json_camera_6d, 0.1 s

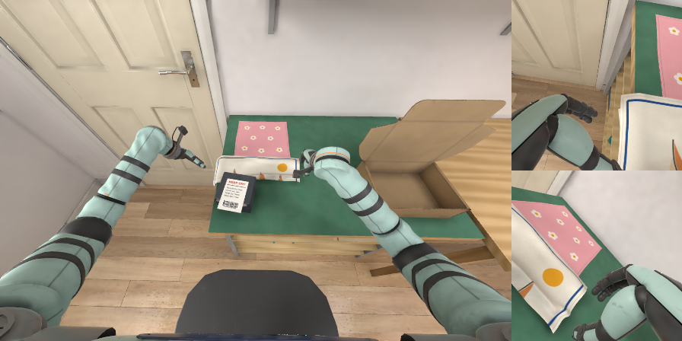R 176 -11 617, 1 50 87, 2 -87 50, 45, tips 12 11 105, 18 68 105, 3 68 106. L -213 -24 675, 73 55 40, 39 16 -91, 80, tips 13 6 104, 17 -86 105, 3 -86 105. Base. Camera 576, 0 -59 -81
{"right": {"position": [0.176, -0.011, 0.617], "rotation": [-1.000, -0.013, 0.016, 0.020, -0.865, 0.501], "gripper": 0.045, "thumb": [0.012, 0.011, 0.105], "index": [0.018, 0.068, 0.105], "middle": [0.003, 0.068, 0.106]}, "left": {"position": [-0.213, -0.024, 0.675], "rotation": [0.562, -0.821, 0.097, 0.386, 0.157, -0.909], "gripper": 0.080, "thumb": [0.013, 0.006, 0.104], "index": [0.017, -0.086, 0.105], "middle": [0.003, -0.086, 0.105]}, "base": [0.000, 0.000, 0.000]}

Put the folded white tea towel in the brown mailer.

{"right": {"position": [0.176, -0.011, 0.617], "rotation": [-1.000, -0.014, 0.016, 0.020, -0.865, 0.501], "gripper": 0.045, "thumb": [0.012, 0.010, 0.105], "index": [0.018, 0.068, 0.106], "middle": [0.004, 0.068, 0.105]}, "left": {"position": [-0.216, -0.025, 0.679], "rotation": [0.462, -0.873, 0.156, 0.370, 0.030, -0.929], "gripper": 0.080, "thumb": [0.013, 0.006, 0.104], "index": [0.017, -0.086, 0.105], "middle": [0.003, -0.086, 0.105]}, "base": [0.000, 0.000, 0.000]}
